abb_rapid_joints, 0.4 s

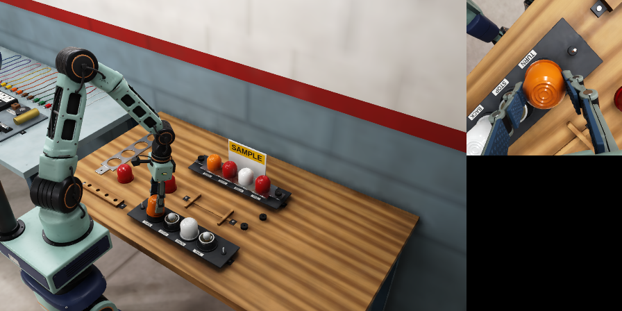R joints -17 25 -33 128 24 43 -4, 346 -50 94, -16 9 -98, 50 87 0, 57. Torso joints 439. Base. Camera -475 -1001 1190, 65 48 -59, 59 -81 -1
MoveAbsJ [-16.9,25.2,-32.6,128.5,24.0,43.3,-4.1], vmax, fine, tool0;
g_MoveTo 57.3;
Set_torso [439.4];
Set_base [0.0,0.0,0.0];

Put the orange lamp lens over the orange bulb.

MoveAbsJ [-19.1,22.9,-32.5,133.7,24.7,34.5,-3.5], vmax, fine, tool0;
g_MoveTo 48.9;
